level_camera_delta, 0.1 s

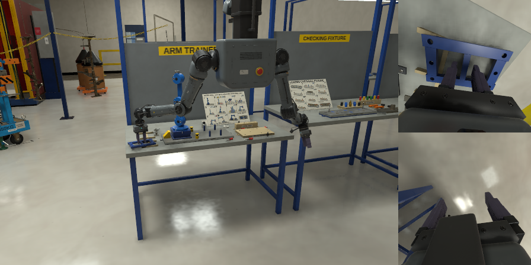R 807 739 1911, 21 93 -29, -12 -27 -96, 94. L -427 659 1843, 0 100 -1, -90 0 -44, 36. Base. Camera 1456, 0 31 95, 100 2 0

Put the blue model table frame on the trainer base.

R500500500 L500510500500500500500 B500500500
